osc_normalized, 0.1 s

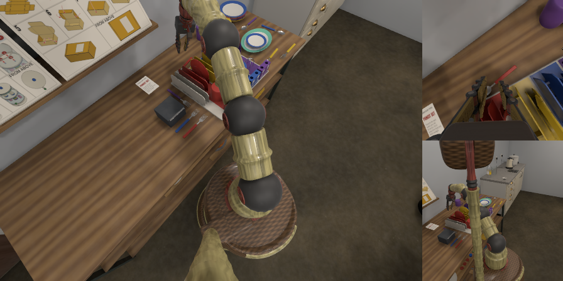R 903 -72 136, 24 18 -95, -9 -98 -20, 28. Base. Camera 35 164 838, 36 -18 -92, -44 -90 0

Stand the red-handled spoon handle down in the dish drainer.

[0.014, 0.035, -0.037, 0.008, 0.036, -0.118, 0.57, 0.000, 0.000, 0.000]
